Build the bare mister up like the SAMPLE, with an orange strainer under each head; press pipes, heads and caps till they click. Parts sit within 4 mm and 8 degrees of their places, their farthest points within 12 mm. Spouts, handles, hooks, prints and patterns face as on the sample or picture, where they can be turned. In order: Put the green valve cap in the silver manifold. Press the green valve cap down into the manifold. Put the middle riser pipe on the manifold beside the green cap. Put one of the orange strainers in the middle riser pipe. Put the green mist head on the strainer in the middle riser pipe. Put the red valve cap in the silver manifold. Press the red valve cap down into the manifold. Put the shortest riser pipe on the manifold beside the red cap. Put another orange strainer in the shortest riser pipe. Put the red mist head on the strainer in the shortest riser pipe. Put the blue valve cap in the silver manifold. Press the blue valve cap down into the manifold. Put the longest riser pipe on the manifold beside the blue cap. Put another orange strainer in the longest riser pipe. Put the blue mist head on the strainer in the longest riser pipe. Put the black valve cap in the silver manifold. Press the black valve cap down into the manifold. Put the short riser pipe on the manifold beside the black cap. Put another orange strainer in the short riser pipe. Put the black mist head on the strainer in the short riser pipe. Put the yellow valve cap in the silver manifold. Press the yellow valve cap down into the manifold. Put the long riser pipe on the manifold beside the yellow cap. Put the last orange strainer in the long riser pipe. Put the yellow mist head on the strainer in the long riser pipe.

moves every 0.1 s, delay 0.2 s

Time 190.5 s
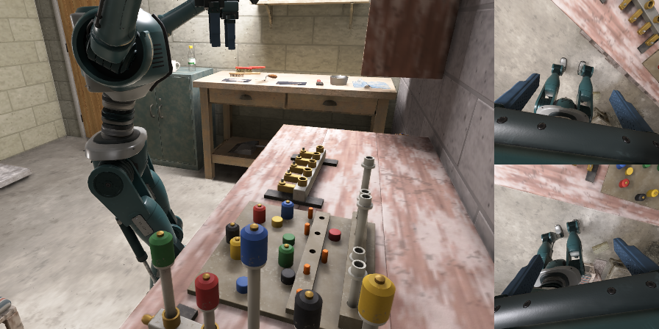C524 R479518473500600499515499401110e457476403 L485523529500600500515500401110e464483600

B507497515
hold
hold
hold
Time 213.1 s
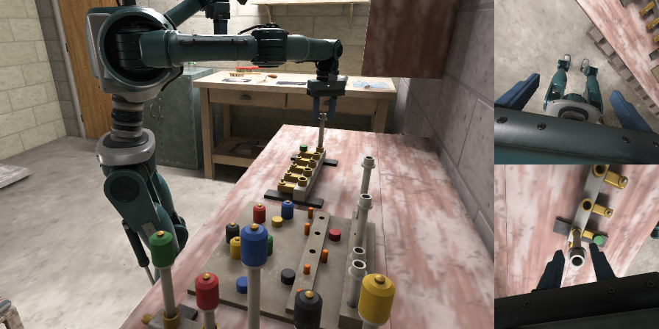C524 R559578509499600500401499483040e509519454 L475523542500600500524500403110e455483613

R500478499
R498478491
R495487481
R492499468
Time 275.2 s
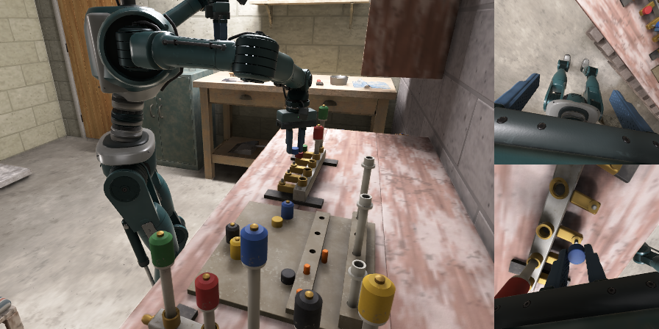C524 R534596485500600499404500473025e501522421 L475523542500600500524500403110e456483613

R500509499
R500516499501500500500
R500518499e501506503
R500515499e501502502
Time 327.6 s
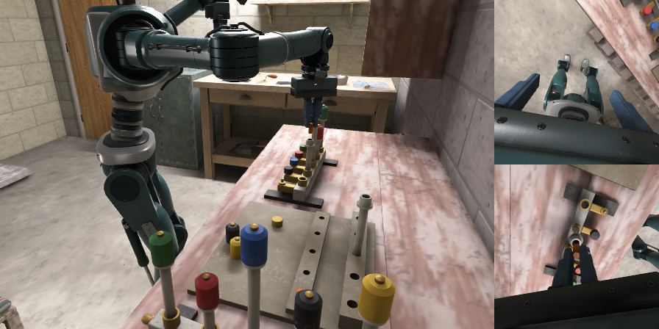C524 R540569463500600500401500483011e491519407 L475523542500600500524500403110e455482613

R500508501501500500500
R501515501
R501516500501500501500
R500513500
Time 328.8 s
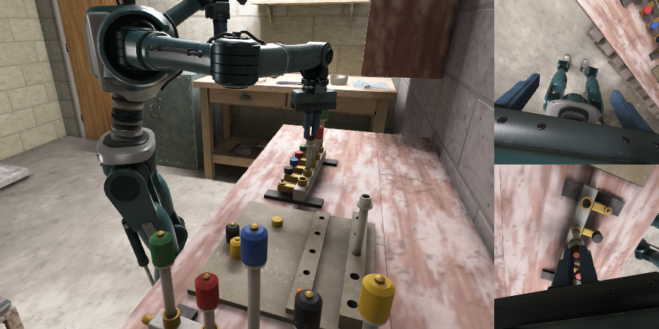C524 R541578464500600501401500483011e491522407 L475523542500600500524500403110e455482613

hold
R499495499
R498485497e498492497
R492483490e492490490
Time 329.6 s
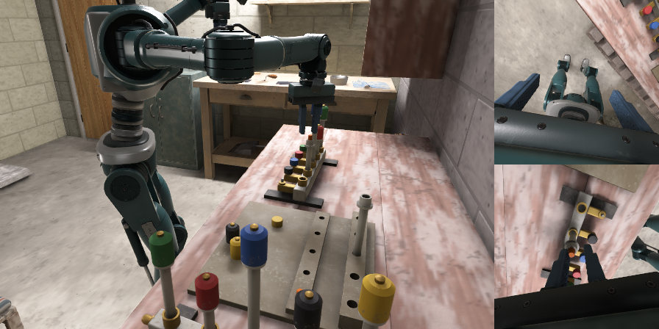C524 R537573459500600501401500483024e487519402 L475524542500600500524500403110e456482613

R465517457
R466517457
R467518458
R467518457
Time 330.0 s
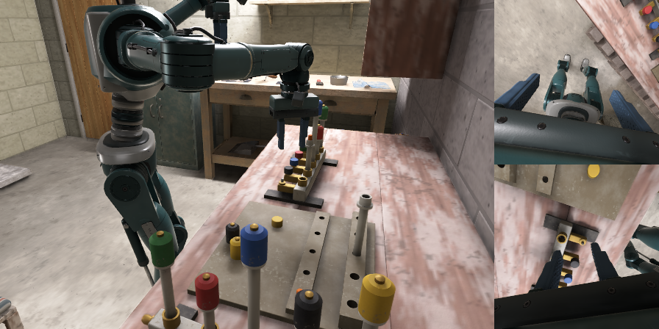C524 R523578442500600501401500483045e469520389 L475523542500600500524500403110e456482613

R466518457
R465517457
R466518457e450495492
R467519457499500500500e452496496
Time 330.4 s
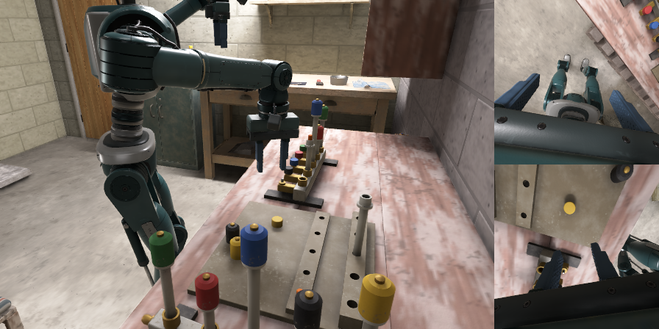C524 R509586424500600501401500483045e449519381 L475523542500600500524500403110e456482613

R468519459
R471520463
R478520472
R486516483
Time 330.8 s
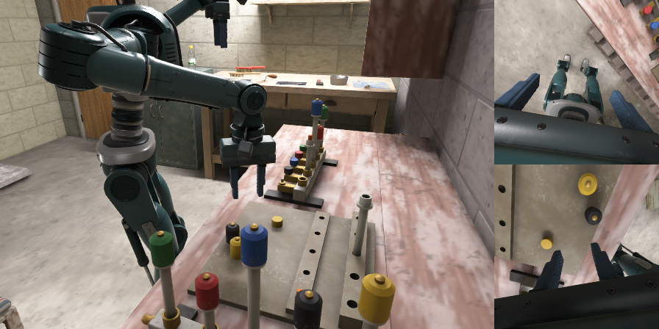C524 R495594407500600501402500483045e429516379 L475523542500600500524500403110e455482613

hold
hold
hold
hold
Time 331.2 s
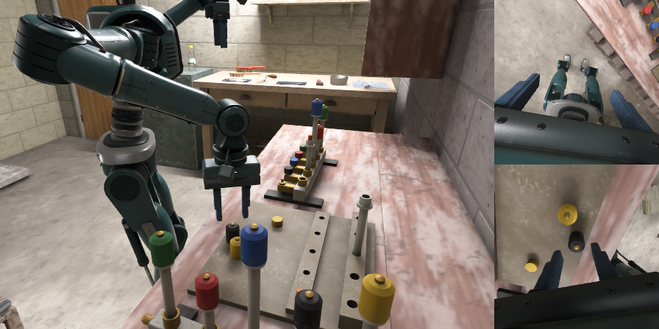C524 R488600398500600501401500483045e422514380 L475523542500600500524500403110e455482613

R500513500
R500525501
R499528501499500501500
R500523500
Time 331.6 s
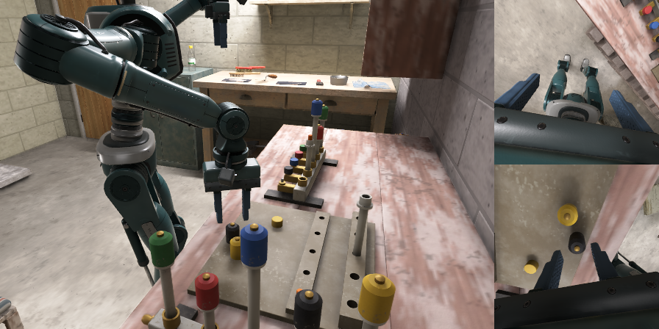C524 R489603398500600500402500483045e423514379 L475523542500600500524500403110e455482613

R500514500
hold
hold
R500499500500500500460
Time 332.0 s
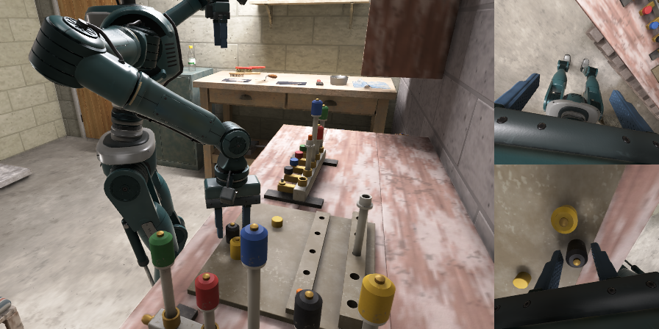C524 R489611399499600500401499483045e429515379 L475523542500600500524500403110e455482613

R500499500500500500460e497504500
R500500500500500500460e498503500
R500500500500500500467
hold
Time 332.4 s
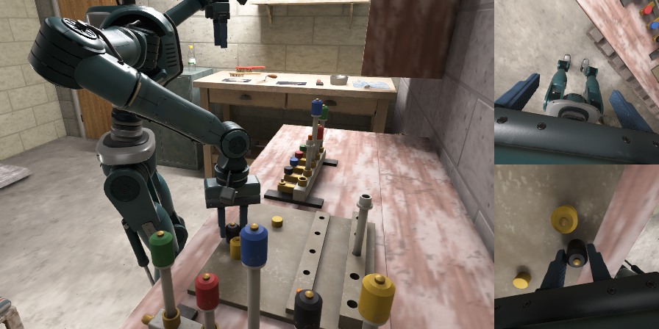C524 R489611399499600500401499483030e429515379 L475524542500600500524500403110e455482613

R500500500
R500498501
R504488505
R509476511
R518469522
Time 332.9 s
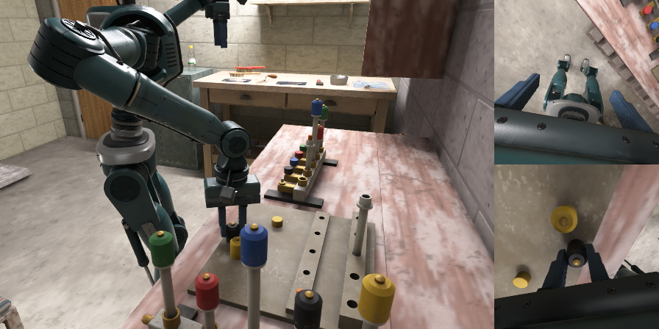C524 R489610399499600500401499483029e429516379 L475523542500600500524500403110e455482613

R526469532
R531471538
R532473540
R533474541
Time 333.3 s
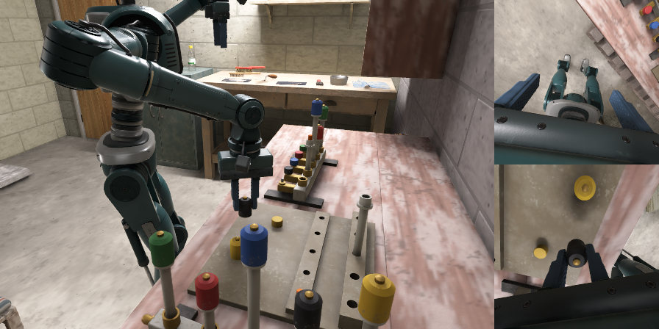C524 R497598409499600499401499483029e432516379 L475523542500600500524500403110e455482613

R533474541
R532475540
R532475540
R532475540
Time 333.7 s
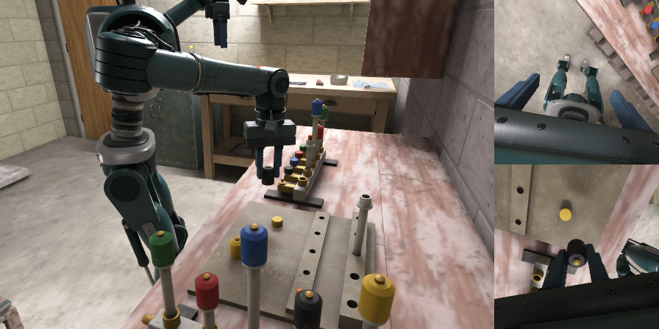C524 R511587426499600499401499483029e450519381 L475523542500600500524500403110e455482613

R533474541e546496522 Le500500500
R532475541
R532474541
R532476541
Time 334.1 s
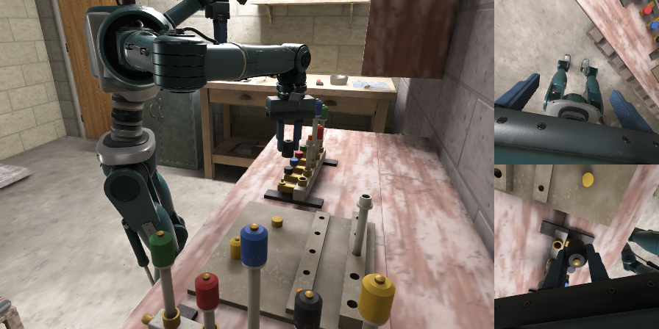C524 R524576443499600500401499483029e469520388 L475523542500600500524500403110e455482613

R532479538501500499500
R525488532
R518496523
R510500512
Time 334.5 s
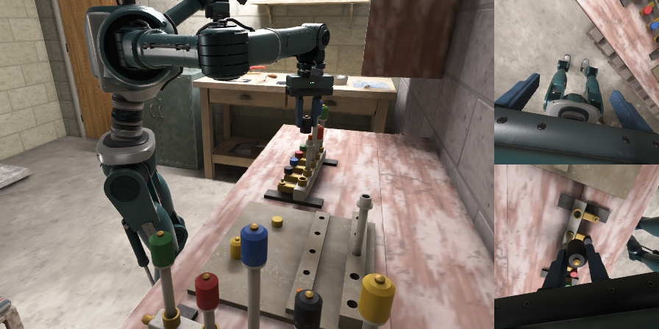C524 R537566459499600500402499483029e486517401 L475523542500600500524500403110e455482613

hold
R500500500
hold
R500502500
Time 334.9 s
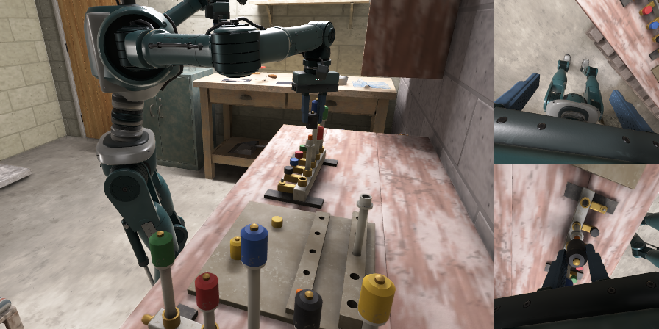C524 R541566464500600500402500483029e492517407 L475523542500600500524500403110e455482613

R499511500
R499521500499500500500
R499522500
R500518500
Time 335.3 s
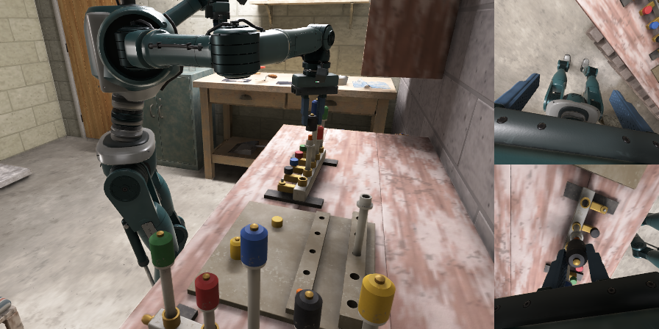C524 R540569464500600500402500483029e492517407 L475523542500600500524500403110e455482613

R500515500
R499514499
R499513499
R498516499
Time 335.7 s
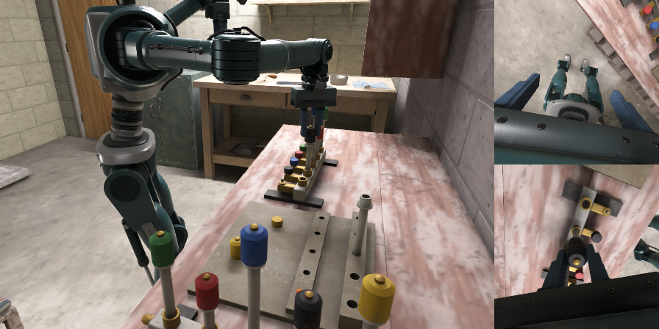C524 R540576464500600500401500483029e492520407 L475523542500600500524500403110e455482613

R498519498
R497522498
R497522498
hold
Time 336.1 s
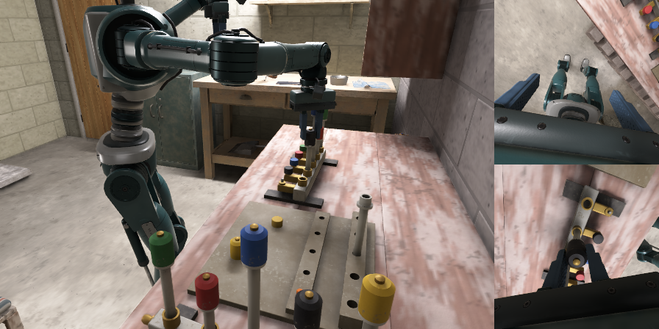C524 R540579464502600500401501483030e491521407 L474523542501600500524500403110e455482613

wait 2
R498509498
R499502499499500502513
R499501499
R499500500500500501500
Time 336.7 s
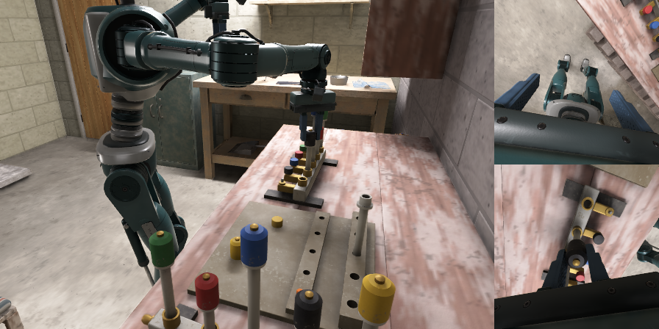C524 R541579464501600500401501483030e491521407 L475524542501600500524500403110e455482613

hold
R500497500
R501487500e501491500
R501476500
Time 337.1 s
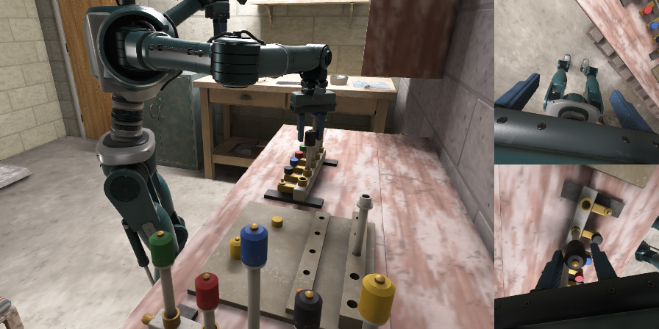C524 R540579464500600500401500483043e491521407 L475523542500600500524500403110e455482613

R500474497
R498480492
R495493481
R492507470
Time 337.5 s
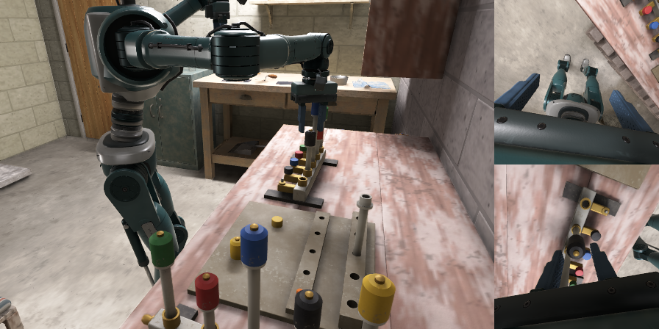C524 R540571463500600500401500483043e491518407 L475523542500600500524500403110e455482613

R490519462
R489526458
R486529458
R484529459
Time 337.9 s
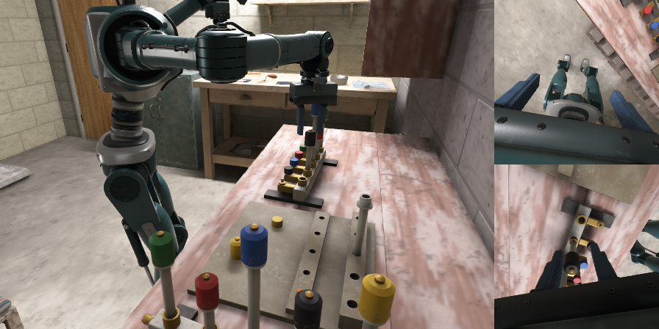C524 R537573452500600500401500483043e484519399 L475523542500600500524500403110e455482613

R481529461
R479529462
R476529463
R474529464
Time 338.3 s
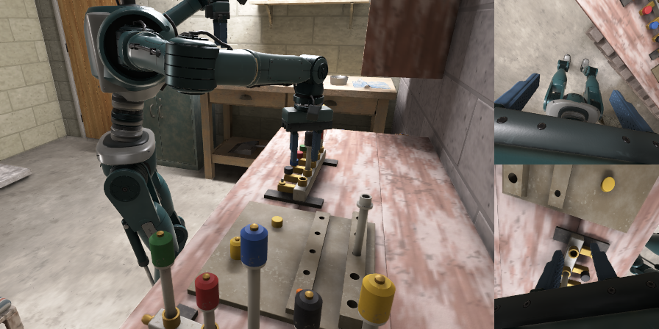C524 R531585435500600500401500483043e472521390 L475523542500600500524500403110e455482613

R473530466
R475529470
R481527477
R487522484
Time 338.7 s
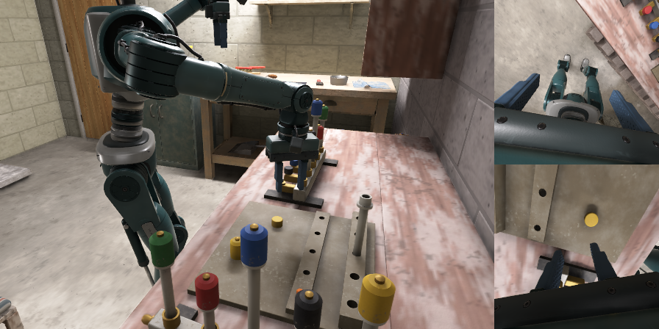C524 R521597420500600500401500483043e459521384 L475523542500600500524500403110e455482613

R494513492
hold
hold
R500500501
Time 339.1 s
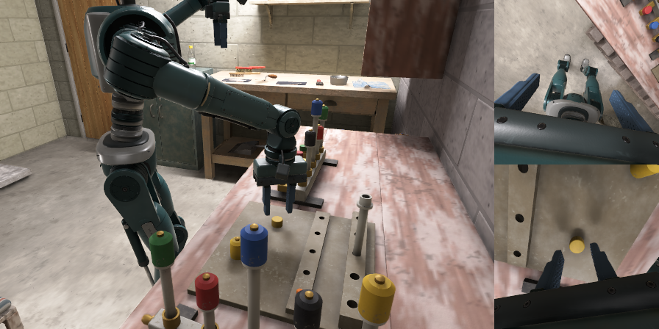C524 R515606413500600500401500483043e454521382 L475523542500600500524500403110e455482613

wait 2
R500509501
R500517501
R500520500
R500516500
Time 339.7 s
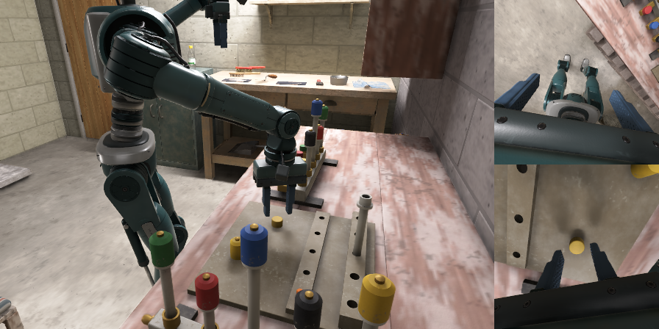C524 R515607413500600500401500483043e454521382 L475523542500600500524500403110e455482613

R500509500
hold
hold
R499500500500500500460
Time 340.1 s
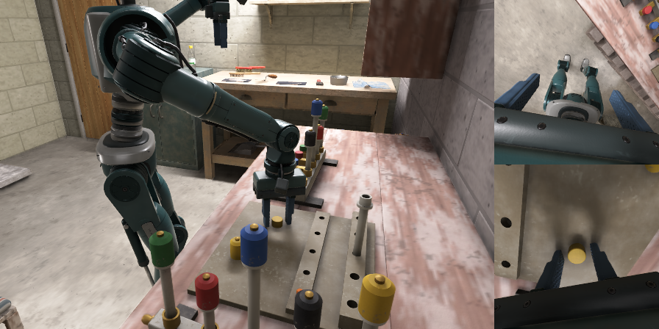C524 R515614413500600500401500483043e457522383 L475523542500600500524500403110e455482613

R499500500500500500460
R500500500500500500463
hold
hold
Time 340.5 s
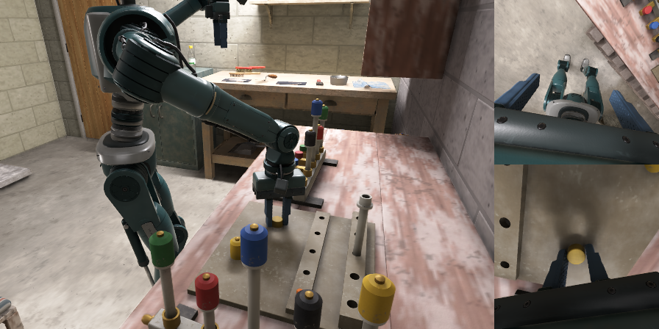C524 R514614413500600500401500483026e457522383 L475523542500600500524500403110e455482613

hold
R500498501
R501488506500499500500
R503478513
R505473528500498500500
